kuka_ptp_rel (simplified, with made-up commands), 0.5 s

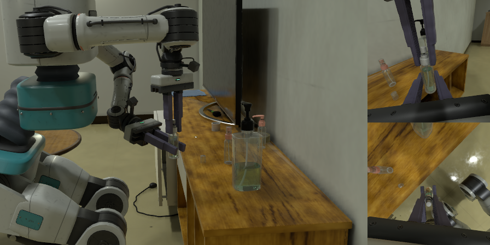R joints 92 4 -100 98 -89 80 148, 361 52 139, 0 0 -100, -81 -59 0, 22. L joints 47 51 -117 123 117 52 111, 371 43 78, 73 -63 -26, -66 -75 0, 31. Torso joints 75. Camera 277 -1323 485, 8 97 -23, 100 -9 -2

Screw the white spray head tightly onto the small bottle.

R: PTP_REL {A1 0.26, A2 -0.02, A3 0.19, A4 0.14, A5 0.18, A6 0.26, A7 0.21}
R: GRIP(38.5)
L: GRIP(0.2)
